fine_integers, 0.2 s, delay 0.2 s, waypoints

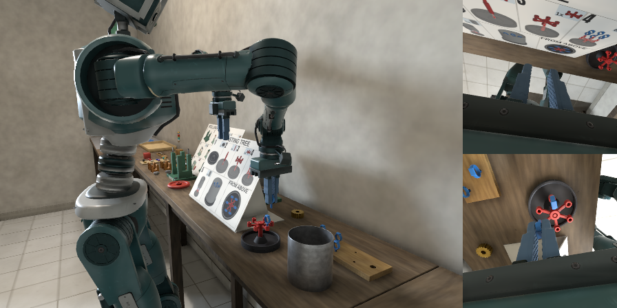R 407 -112 136, 0 0 -100, -94 -35 0, 8. L 315 140 287, 1 0 -100, 30 -95 1, 25. Base. Camera 158 -902 425, 17 97 -19, 98 -18 -2
40732,-11219,13575,25763,-17950,-50,765,31503,13981,28693,30998,4790,98,2499,0,0,0

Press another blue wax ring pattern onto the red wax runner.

40903,-11155,10713,25775,-17942,-53,0,31504,13993,28678,30999,4816,39,2499,-60,11,-1
